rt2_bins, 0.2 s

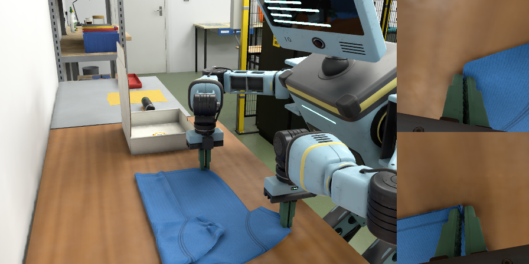R 450 -193 14, 0 0 -100, -100 0 0, 6. L 346 167 14, -1 0 -100, 100 0 -1, 3. Base. Camera 781 897 561, -26 -90 -35, -96 27 0

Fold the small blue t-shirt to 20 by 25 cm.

0 128 128 130 129 129 128 237 129 128 133 128 128 128 252 128 128 128
